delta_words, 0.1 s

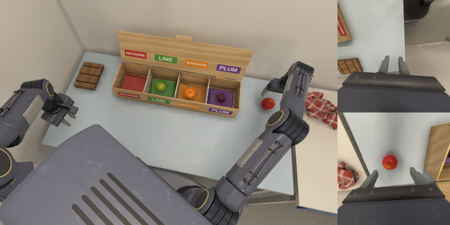R 520 874 510, 1 99 10, -97 -1 23, 92. L -402 761 329, 1 100 0, -39 0 -92, 26. Base. Camera 1003, 0 90 43, 100 0 0

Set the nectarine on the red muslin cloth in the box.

R right 13 down 17 away 1 ccw 2 tipright 1 L right 0 tipaway 0 B500500500
